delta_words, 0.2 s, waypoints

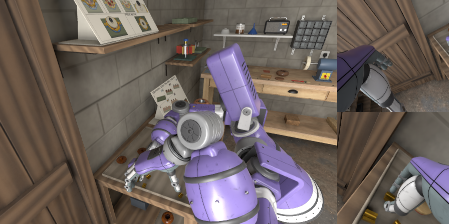R -169 724 632, -1 100 0, -94 -1 35, 11, tips 15 28 124, 16 64 125, 7 44 74, -10 40 66. L -42 390 320, 0 100 0, 98 0 -22, 96, tips 15 12 123, 21 -106 124, 4 -106 125, -13 -107 122. Base. Camera 1592, -1 49 87, 100 2 0

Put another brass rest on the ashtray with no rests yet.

R down 2 tipaway 0 close 4t500504499i500495499m500500498r500500500 L away 1 tipaway 0 B501500500
